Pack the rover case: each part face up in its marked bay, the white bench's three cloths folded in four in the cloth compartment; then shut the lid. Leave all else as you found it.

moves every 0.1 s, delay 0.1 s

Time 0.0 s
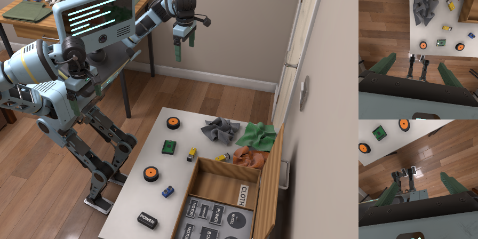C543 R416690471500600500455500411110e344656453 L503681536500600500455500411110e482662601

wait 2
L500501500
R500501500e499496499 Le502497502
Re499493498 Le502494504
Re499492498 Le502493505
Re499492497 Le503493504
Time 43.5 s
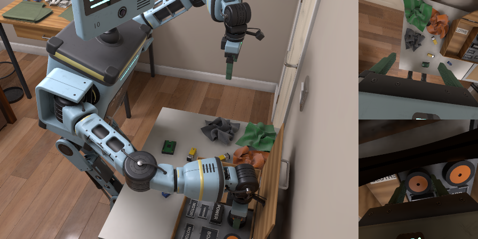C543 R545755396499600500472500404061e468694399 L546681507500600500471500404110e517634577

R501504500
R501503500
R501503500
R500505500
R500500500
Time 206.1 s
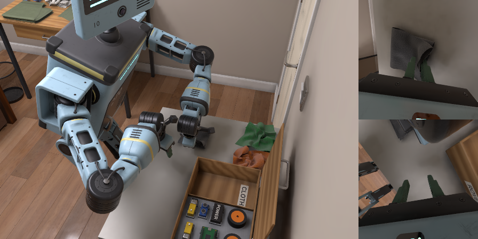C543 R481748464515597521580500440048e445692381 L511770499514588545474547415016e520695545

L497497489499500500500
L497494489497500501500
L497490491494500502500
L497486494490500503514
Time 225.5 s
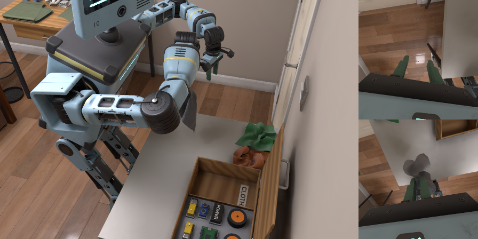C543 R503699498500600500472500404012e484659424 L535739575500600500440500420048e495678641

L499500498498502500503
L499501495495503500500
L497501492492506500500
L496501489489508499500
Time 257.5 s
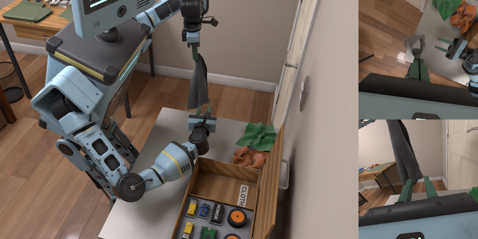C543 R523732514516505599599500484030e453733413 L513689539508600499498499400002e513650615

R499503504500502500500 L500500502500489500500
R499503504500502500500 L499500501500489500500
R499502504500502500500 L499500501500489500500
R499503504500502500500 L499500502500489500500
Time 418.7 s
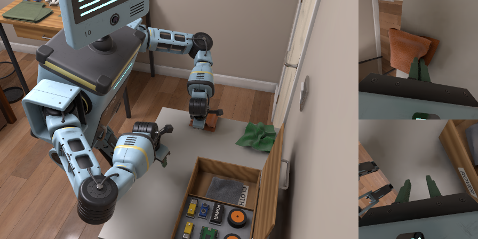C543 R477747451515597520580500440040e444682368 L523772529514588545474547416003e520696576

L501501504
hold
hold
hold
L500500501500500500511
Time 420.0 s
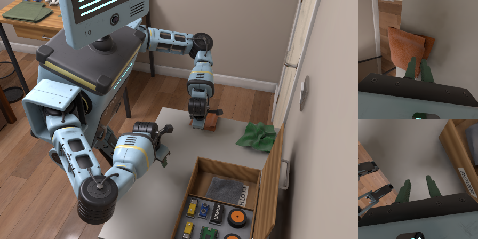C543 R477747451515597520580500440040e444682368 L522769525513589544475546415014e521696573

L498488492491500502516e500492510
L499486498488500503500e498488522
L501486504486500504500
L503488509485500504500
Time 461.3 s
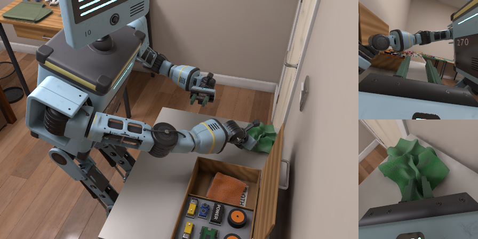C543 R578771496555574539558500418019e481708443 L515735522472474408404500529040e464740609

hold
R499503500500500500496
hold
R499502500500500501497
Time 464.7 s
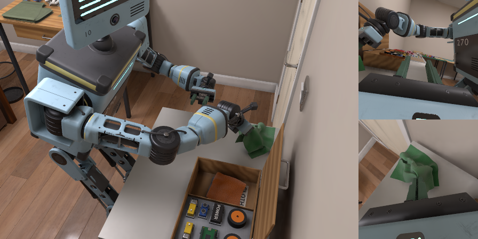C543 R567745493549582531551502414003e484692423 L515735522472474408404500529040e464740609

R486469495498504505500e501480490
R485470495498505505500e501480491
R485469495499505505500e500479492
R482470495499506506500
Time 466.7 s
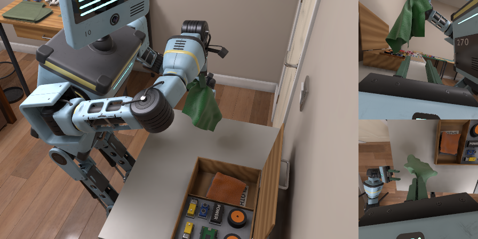C543 R515678485513599503489504401003e478646416 L515735522472474408404500529040e464740609

R473478501499510507500e490476503
R474478502500509507500e488475502
R476480502500509507500e490480502
R482486501500507505500
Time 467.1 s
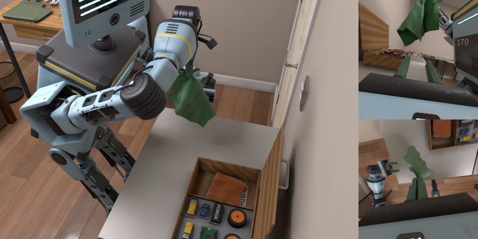C543 R503669486503600500475501403003e474636417 L515735522472474408404500529040e464740609

R490492501500504503500
R496496500500502502500
R498498501
hold
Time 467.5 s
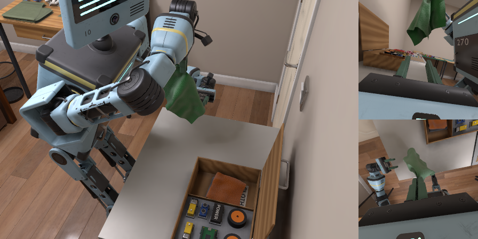C543 R500667487500600500471500404003e473634418 L515736522472474408404499529040e464740609

R500500500
hold
hold
hold
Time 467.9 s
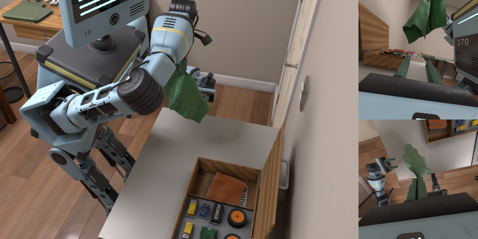C543 R500667487500600500471500404003e473634418 L515736522472474408404500529040e464740609

hold
hold
hold
hold
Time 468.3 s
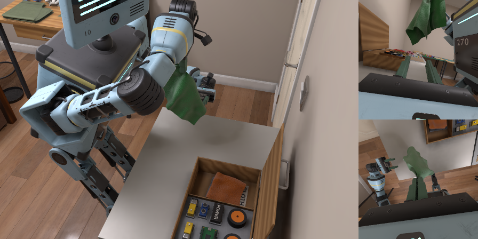C543 R500667487500600500471500404003e473634418 L515736522472474408404500529040e464740609

hold
hold
hold
hold
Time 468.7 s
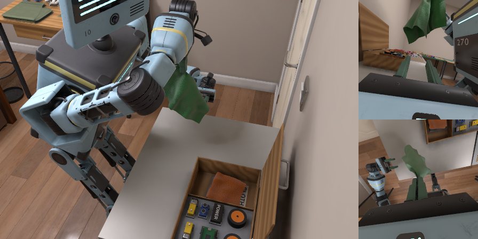C543 R500667487500600500471500404003e473634418 L515736522472474408404500529040e464740609

hold
hold
hold
hold
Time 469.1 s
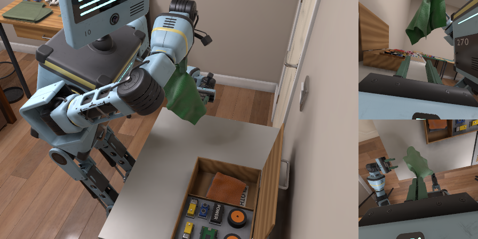C543 R500667487500600500471500404003e473634418 L515736522472474408404500529040e464740609

hold
hold
hold
hold
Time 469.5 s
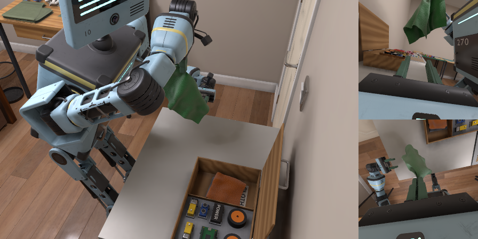C543 R500667487500600500471500404003e473634418 L515736522472474408404500529040e464740609

hold
hold
hold
hold
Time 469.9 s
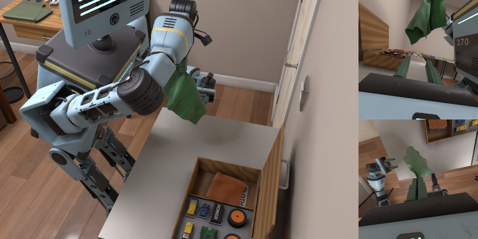C543 R500667487500600500471500404003e473634418 L515736522472474408404500529040e464740609

hold
hold
hold
hold
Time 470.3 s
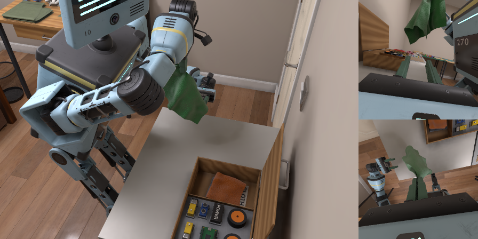C543 R500667487500600500471500404003e473634418 L515736522472474408404500529040e464740609

hold
hold
hold
hold
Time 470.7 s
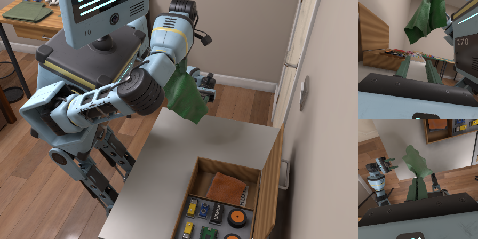C543 R500667487500600500471500404003e473634418 L515736522472474408404500529040e464740609

hold
hold
hold
hold
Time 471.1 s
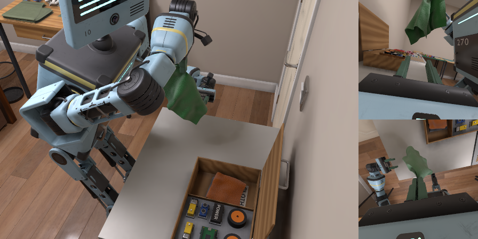C543 R500667487500600500471500404003e473634418 L515736522472474408404500529040e464740609

hold
hold
hold
hold
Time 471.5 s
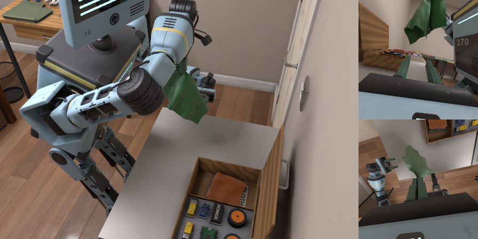C543 R500667487500600500471500404003e473634418 L515736522472474408404500529040e464740609

hold
hold
hold
hold
hold
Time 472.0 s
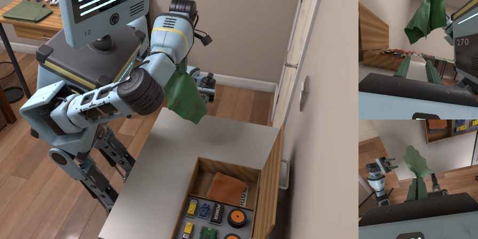C543 R500667487500600500471500404003e473634418 L515736522472474408404500529040e464740609

hold
hold
hold
hold
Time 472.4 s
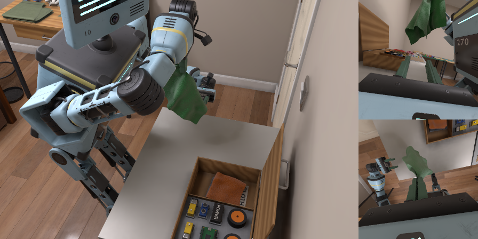C543 R500667487500600500471500404003e473634418 L515736522472474408404500529040e464740609

hold
hold
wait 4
R500500500500499500500e498497500
R500500500500498500500e496494500
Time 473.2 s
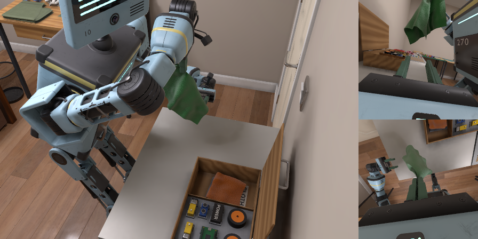C543 R500667487500600500471500404003e473634418 L515736522472474408404500529040e464740609

R500500500500496500500e496494500 L500500499
R500500500500494500500e497496499 L500499498499500500500
R500500499500493500500
R500501499500491500500 L499500498499500500500
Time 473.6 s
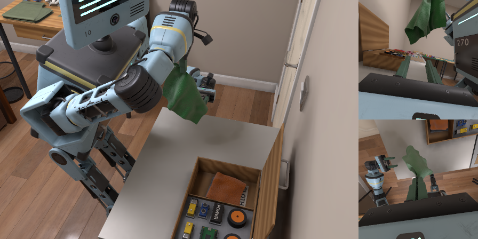C543 R500667486500600500478500402003e471632417 L515735521472473408404500529040e464740609

R500501500500489500500 L499500498498500501500
R500501500500488500500 L499500497
R500501500500488500500 L499500497499500500500
R500501500500488500500 L499500497499500500500e497506493
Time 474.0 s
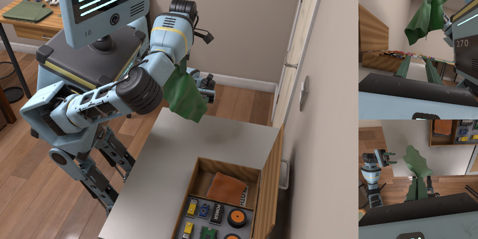C543 R500667486500600500495500400003e473634417 L515735520472471408404499529040e463741608

R500500500500487500500 L500500498498500501500e495508490
R500500499500487500500e497496499 L500500498e496507491
R500501499500488500500e494491499 L499500498499500500500
R500501500500488499500 L499500497498500500500
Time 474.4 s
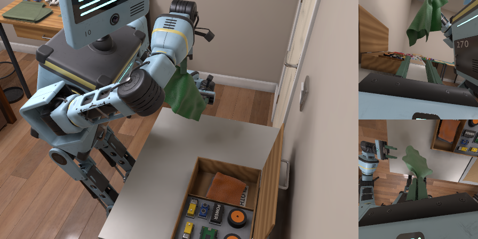C543 R500667486499600500514500401003e472633417 L514735519473469409404499529040e462744604

R499501500500487500500 L499500497
R500500499500487500500 L500500498499500500500
R500501499500488500500 L499500498499500501500
R500501500500488500500 L499499497498500501500
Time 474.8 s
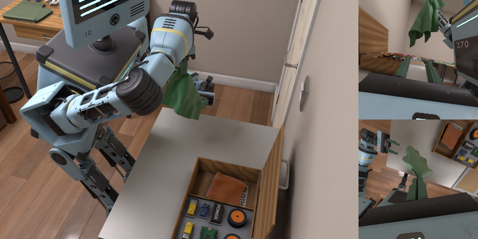C543 R500668486500600500533500406003e473635417 L514735518473467410404500529040e461745603

R500501500500487500500e501501500 L499500497
R500501500500487500500e497495499 L500500497499500500500
R500501499500488500500e495492499 L500500498498500500500
R500500499500488499500 L499500498
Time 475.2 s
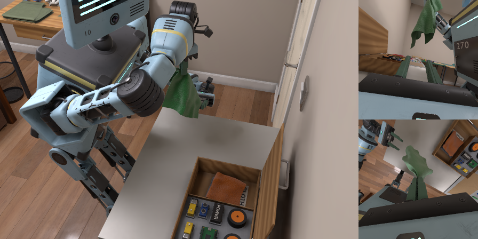C543 R500668486499600500551500414003e472633416 L514735517473464411404500529040e461746601

R500500499500487499500 L499500497499500501500
R500501500500487500500 L499500497499500501500
R500501500500488500500 L499500498498500500500
R500500500500488500500 L500500498498500500500
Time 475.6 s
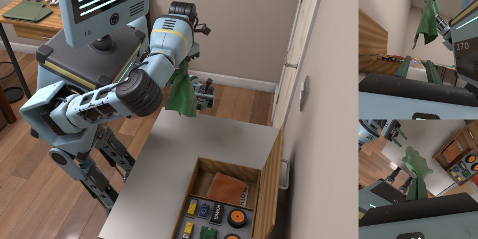C543 R500668485500600500567500425003e473635416 L513735516473462411404500529040e461747600

R500500499500488500500e500500500 L500500497
R500501499500487500500e497496499 L499500497499500501500
R500501500500487500500e496494499 L499499498498500501500
R500500500500488500500 L499499498
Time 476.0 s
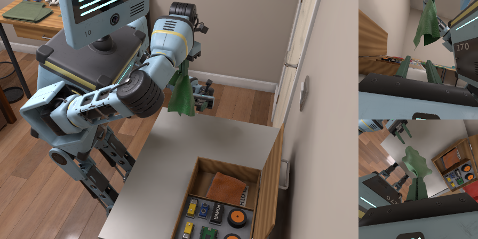C543 R500669485500600500578500438003e472635416 L513735514474460412404500529040e461748599

R500501499500488500500 L500500497499500500500
R500502499500488500500 L500501497498500500500
R500500499500489500500 L500500498
R500500500500490500500 L499499498499500500500
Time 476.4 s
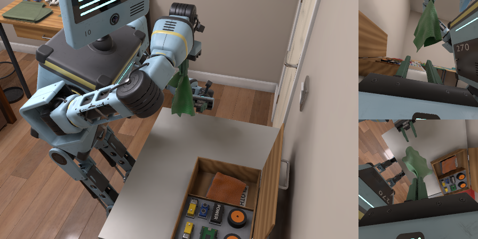C543 R500669485500600500589500455003e473635416 L513735513474457413404500529040e460749597

R500500500500492500500
R500501500500493500500 L499500499
R500501500500495500500 L500500499499500500500
hold
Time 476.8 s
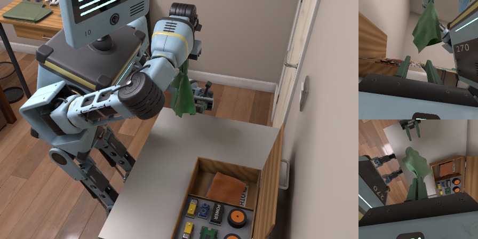C543 R500669485500600500594500466003e474637416 L513735513474457414404500529040e460749596

R500500500500499499500
Re498496500
hold
hold
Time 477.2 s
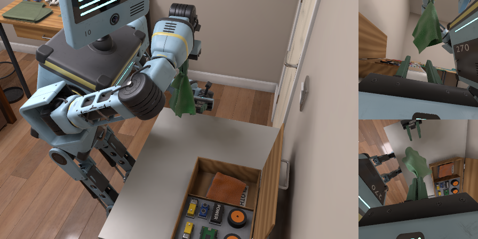C543 R500669485500600500595500468003e473636416 L513735513474456414404500529040e460749596

R500500500
hold
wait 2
L500500500500500500510
L499500498
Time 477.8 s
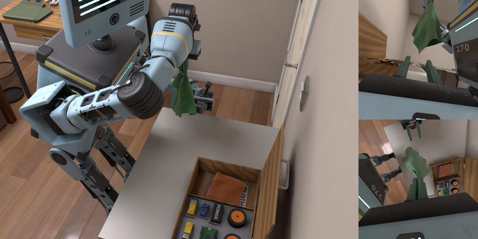C543 R500669485500600500595500468003e473636415 L513735513474456414404500529043e460749596

L499500497
L498500494499500501500
L497499492
L497499490499500501500
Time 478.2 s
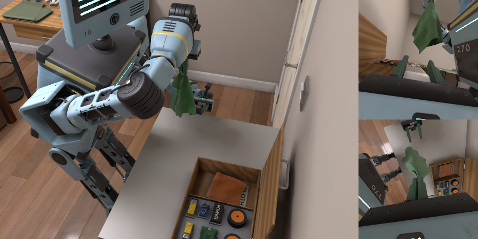C543 R500669485500600500595500468003e473636415 L512735510474455414404500529050e459750594

L497499490
L497499490499500500500
L497499491498500500500
L498500494
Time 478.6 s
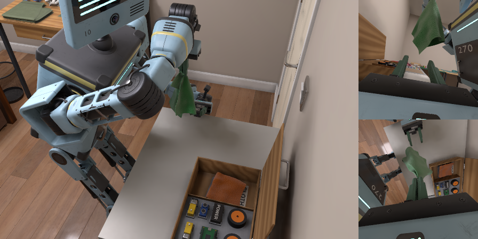C543 R500669485500600500595500468003e473636415 L510734506474453415404500529050e459751591

L499500496
hold
hold
hold
L499499499500500500494
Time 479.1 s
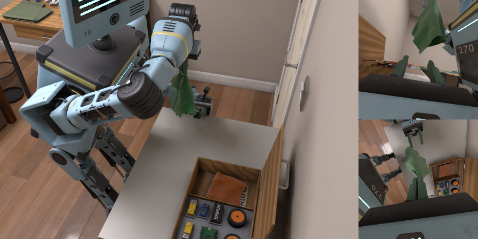C543 R500669485500600500595500468003e473636416 L510734505475453415404500529050e459752591

L498497497
L497494494499500501500
L497492492498500501500e500502498
L496491491e500502498
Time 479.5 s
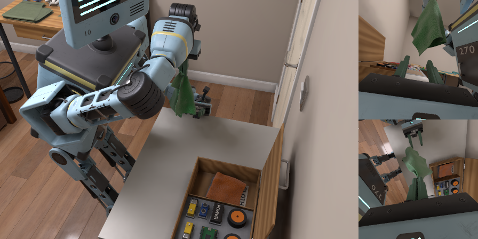C543 R500669485500600500595500468003e473636416 L509732502475451416404500529044e458752590

L497490491498500500500e499502497
L496490491
L497492492498500501500
L498494494
